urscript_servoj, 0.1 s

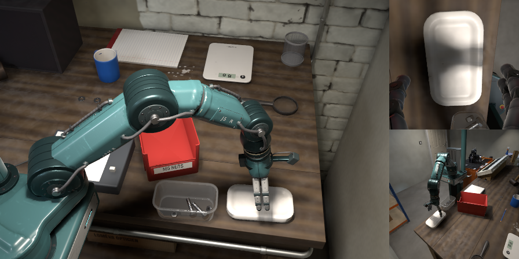R joints -68 45 48 76 -5 45 113, 531 291 92, 19 1 -98, 6 -100 0, 103, tips 0 -59 123, 10 59 124, -10 58 124. Torso joints 763. Camera 460 -301 897, -11 68 -72, 99 15 -1
servoj([-1.1803, 0.7841, 0.8410, 1.3327, -0.0893, 0.7836, 1.9648])
rq_move(6)
set_thumb([0.000, -0.059, 0.123])
set_index([0.010, 0.059, 0.124])
set_middle([-0.010, 0.058, 0.124])
set_torso([0.763])

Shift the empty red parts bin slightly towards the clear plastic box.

servoj([-1.2263, 0.8199, 0.7558, 1.3045, -0.0804, 0.9104, 1.8927])
rq_move(54)
set_thumb([0.000, -0.049, 0.122])
set_index([0.010, 0.047, 0.123])
set_middle([-0.010, 0.048, 0.123])
